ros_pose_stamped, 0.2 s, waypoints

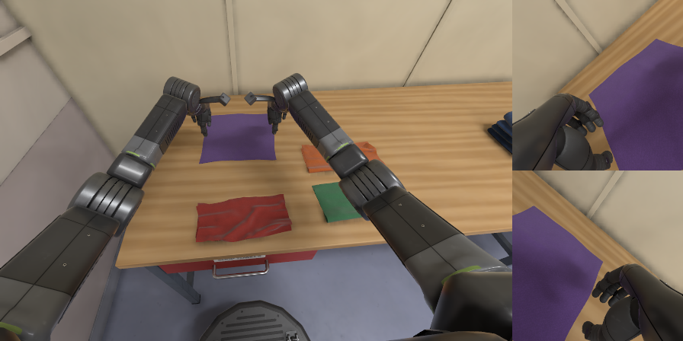R 683 -131 898, 1 0 -100, 100 0 1, 37, tips 15 21 124, 21 73 126, 4 73 125, -13 74 122, -28 76 109. L 693 104 899, 1 1 -100, -100 8 -1, 37, tips 15 -21 124, 21 -73 126, 4 -73 125, -13 -74 122, -27 -76 110. Base. Head -6 49. Camera 78 -8 1389, 64 -7 -77, -10 -99 0
right_pose: {position: {x: 0.6829, y: -0.1309, z: 0.8982}, orientation: {x: 0.706, y: 0.708, z: 0.005, w: 0.005}}
right_gripper: {position: 0.0373}
right_thumb: {thumb_x: 0.0152, thumb_y: 0.0208, thumb_z: 0.1244}
right_index: {index_x: 0.0210, index_y: 0.0732, index_z: 0.1256}
right_middle: {middle_x: 0.0035, middle_y: 0.0731, middle_z: 0.1254}
right_ring: {ring_x: -0.0130, ring_y: 0.0737, ring_z: 0.1219}
right_little: {little_x: -0.0279, little_y: 0.0755, little_z: 0.1095}
left_pose: {position: {x: 0.6927, y: 0.1036, z: 0.8986}, orientation: {x: -0.680, y: 0.733, z: -0.001, w: 0.009}}
left_gripper: {position: 0.0372}
left_thumb: {thumb_x: 0.0148, thumb_y: -0.0210, thumb_z: 0.1244}
left_index: {index_x: 0.0214, index_y: -0.0731, index_z: 0.1257}
left_middle: {middle_x: 0.0040, middle_y: -0.0733, middle_z: 0.1252}
left_ring: {ring_x: -0.0130, ring_y: -0.0738, ring_z: 0.1220}
left_little: {little_x: -0.0274, little_y: -0.0757, little_z: 0.1096}
base: {forward: 0.0000, left: 0.0000, turn_left: 0.000}
head: {pan: -0.101, tilt: 0.849}

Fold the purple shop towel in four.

right_pose: {position: {x: 0.6902, y: -0.1309, z: 0.8923}, orientation: {x: 0.706, y: 0.709, z: 0.002, w: 0.001}}
right_gripper: {position: 0.0375}
right_thumb: {thumb_x: 0.0154, thumb_y: 0.0212, thumb_z: 0.1244}
right_index: {index_x: 0.0210, index_y: 0.0725, index_z: 0.1255}
right_middle: {middle_x: 0.0036, middle_y: 0.0724, middle_z: 0.1253}
right_ring: {ring_x: -0.0129, ring_y: 0.0730, ring_z: 0.1218}
right_little: {little_x: -0.0278, little_y: 0.0750, little_z: 0.1095}
left_pose: {position: {x: 0.7001, y: 0.1039, z: 0.8924}, orientation: {x: -0.680, y: 0.733, z: 0.003, w: 0.005}}
left_thumb: {thumb_x: 0.0149, thumb_y: -0.0208, thumb_z: 0.1244}
left_index: {index_x: 0.0214, index_y: -0.0724, index_z: 0.1257}
left_middle: {middle_x: 0.0040, middle_y: -0.0727, middle_z: 0.1252}
left_ring: {ring_x: -0.0130, ring_y: -0.0731, ring_z: 0.1220}
left_little: {little_x: -0.0274, little_y: -0.0751, little_z: 0.1096}
base: {forward: 0.0353, left: -0.0020, turn_left: 0.000}
